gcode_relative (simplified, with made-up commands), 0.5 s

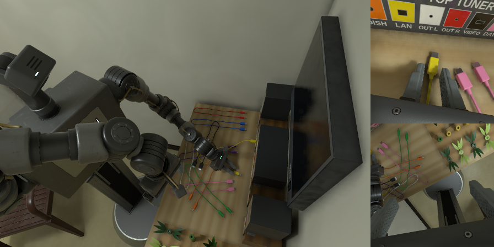R 456 35 467, 0 0 -100, 0 -100 0, 110. L 527 359 28, 75 8 -65, 11 -99 0, 25. Base. Camera 692 -75 1084, -42 43 -80, 82 55 -13

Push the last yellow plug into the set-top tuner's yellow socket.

T2 G91 G1 X13.8 Y1.5 Z-11.2
